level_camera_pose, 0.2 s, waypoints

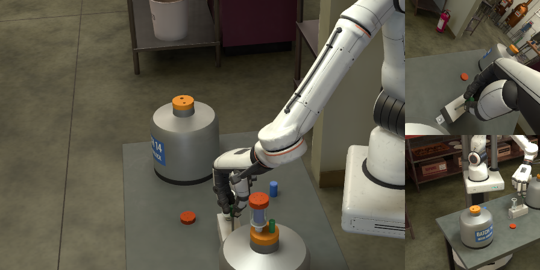R 32 1014 1266, -2 100 3, -59 -4 80, 3, tips 21 54 177, 34 76 178, 9 79 178, -14 58 87, -30 57 79. Base. Camera 1946, -2 54 84, 100 4 0
R508753566498600503441496580003t500500500i500500500m500500500r500500500l500500500 B500500500

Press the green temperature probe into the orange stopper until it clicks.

R508750566498600504441496580000t500504499i499498499m500498499r499501499
